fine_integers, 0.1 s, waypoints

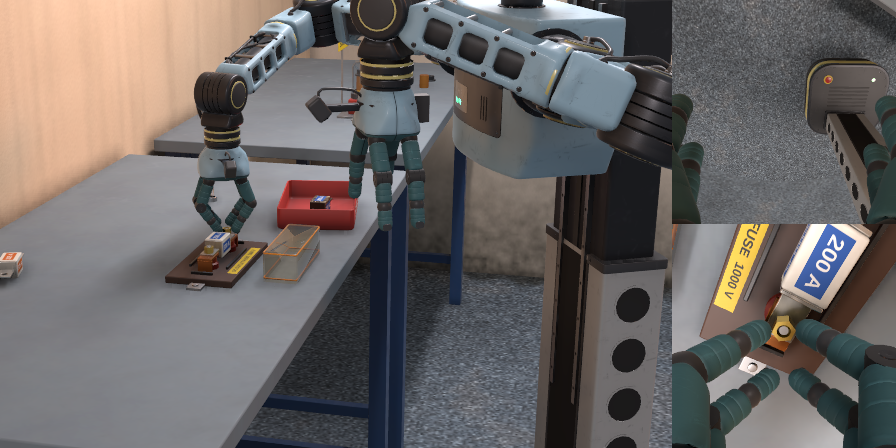R 463 -247 904, 0 0 -100, 100 1 0, 14, tips 18 -16 131, 19 15 130, -19 11 129, -19 -11 129. L 362 359 1106, 0 0 -100, 0 -100 0, 112, tips 19 66 131, 19 -66 131, -19 -66 131, -19 66 131. Base. Camera 712 1545 1466, -23 -93 -30, -97 24 0
46317,-24665,90384,-22044,-22335,-29,1446,1815,-1552,13084,1857,1514,13027,-1857,1083,12850,-1857,-1097,12863,36206,35913,110593,-31405,-2,28,11170,1855,6610,13105,1857,-6606,13105,-1857,-6606,13105,-1857,6613,13102,0,0,0

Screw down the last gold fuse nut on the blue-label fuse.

47355,-24447,90376,-14870,-27694,-26,1509,1813,-1597,13083,1857,1569,13066,-1857,1387,12963,-1857,-1401,12976,36160,35959,110577,-31404,-1,14,11170,1855,6610,13105,1857,-6606,13105,-1857,-6606,13105,-1857,6613,13102,-27,-46,1
